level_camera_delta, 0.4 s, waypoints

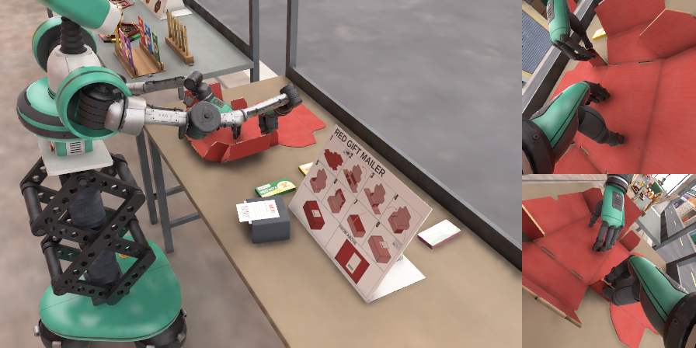R 20 1050 1597, 0 100 0, -59 0 81, 0, tips 16 40 124, 22 52 125, 2 50 125, -13 48 122, -28 49 109. L -142 1094 1671, 2 100 0, -96 2 30, 84, tips 15 3 124, 21 -96 125, 4 -97 125, -12 -96 122, -28 -97 106. Base. Camera 1111, 0 61 79, 100 0 0

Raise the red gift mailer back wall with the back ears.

R488500504510507481500t504534482i498481491m502491495r502494497l500500500 L497510499501500503485t499493501m501504501r500500500l500500500 B500500500
